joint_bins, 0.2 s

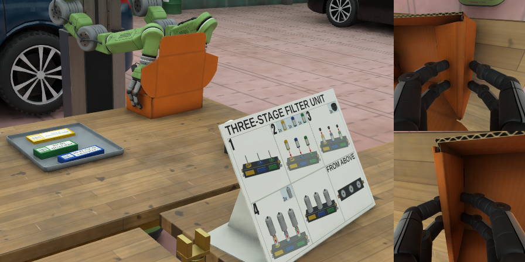R joints -19 -3 51 57 37 -136 -29, 509 -114 35, 3 -23 -97, -9 97 -23, 3, tips 18 -12 144, 18 7 143, -18 8 143, -18 -11 144. L joints -1 -16 61 64 69 -135 -28, 489 111 66, 3 -32 -95, -8 95 -32, 29, tips 19 22 147, 18 -23 147, -18 -22 146, -18 22 147. Torso joints 696. Base. Camera 2145 -1054 602, -76 56 -33, 58 81 3

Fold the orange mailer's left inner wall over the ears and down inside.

128 128 128 128 128 128 128 0 128 128 128 128 128 128 128 128 128 128 128 128 105 136 127 121 95 120 145 55 128 128 128 128 128 128 128 128 128 128 128 128 128 128 128 128
